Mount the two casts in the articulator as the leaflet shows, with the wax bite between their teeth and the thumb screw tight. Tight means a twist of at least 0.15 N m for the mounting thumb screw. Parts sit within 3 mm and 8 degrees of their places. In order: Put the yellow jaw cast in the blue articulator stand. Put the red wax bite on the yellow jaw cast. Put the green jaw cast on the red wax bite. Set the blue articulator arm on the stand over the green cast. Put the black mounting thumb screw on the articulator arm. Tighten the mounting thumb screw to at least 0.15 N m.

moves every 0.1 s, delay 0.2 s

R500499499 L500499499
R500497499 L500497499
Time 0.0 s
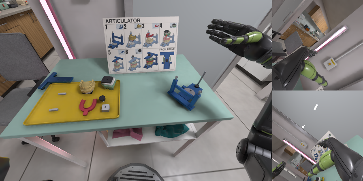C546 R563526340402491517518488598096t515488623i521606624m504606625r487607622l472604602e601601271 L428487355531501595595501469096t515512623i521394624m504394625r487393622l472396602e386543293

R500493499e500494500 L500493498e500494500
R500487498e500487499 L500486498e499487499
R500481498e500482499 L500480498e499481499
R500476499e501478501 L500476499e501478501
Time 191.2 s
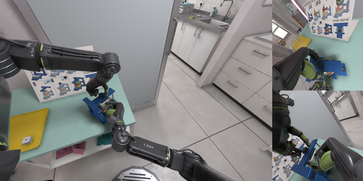C546 R460615336421520558559500581000t521544581i517547624m506544574r490540566l478539560e553623266 L453601344501600499599499484041t515482624i524425625m506425625r490459565l479461559e412530309

Lt500495500i500504500m500505500
Ri499505501 Lt500496500i500504500m500505500
Ri499504501 Lt500496500i500504500m500505500
Ri499505502 Lt500496500i500504500m500505500
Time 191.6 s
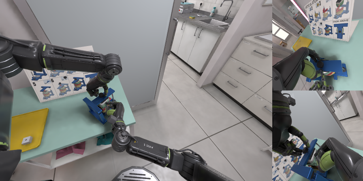C546 R460615336421520558559500581000t521544581i517548624m506544574r490540566l478539560e553623266 L453601344500600500599500484031t515476624i523429625m506431625r490459566l479461559e413529310

Lt500496500i500504500m500505500
Ri499505502 Lt500496500i500499500m501500500
Ri499504501 Lt500499500i500501500m500501499
Lt501492498i499505499m500505498r500500499
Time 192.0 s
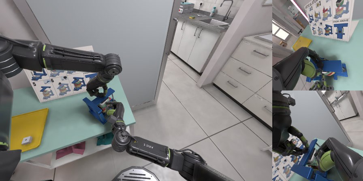C546 R460615336421520558559500581000t521544581i517548624m506544574r490540566l478539560e553623266 L453601344500600500599500484023t515472625i524433626m506435626r490459566l479461559e413529310

Ri499506501 Lt501485495i499509497m499510496r500500497l500500498
Lt502479493i499511497m500512496l501500497
Lr500500497
Ri498508502 L501500499r500500497l501499497
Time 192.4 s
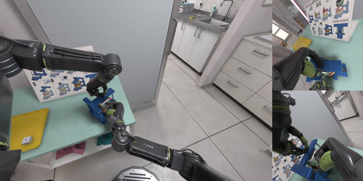C546 R460615336421520558559500581000t521544580i517547624m506544574r490540566l478539560e553623266 L453601344500600500599500484021t515471624i524434625m506436625r490459564l479461558e413529309

hold
Ri498508502 Li498510497r500500497l500500498
Ri498508502 Ll500500498
Lr500499497l500500498
Ri498509502
Lr500499498l500499499
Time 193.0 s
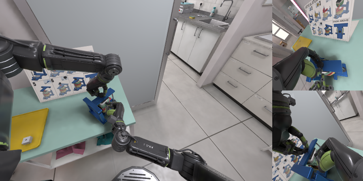C546 R460615336421520558559500581000t521544580i517547624m506544574r490540566l478539560e553623266 L453601344500600500599500484020t515470624i524434625m507436625r490459559l479460553e413530310

hold
hold
Lr500499499l500499499
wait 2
Ri498509502 L501502499500508500500
L501503499500520500500
Ri498510503 L500503499500535499500e479496488
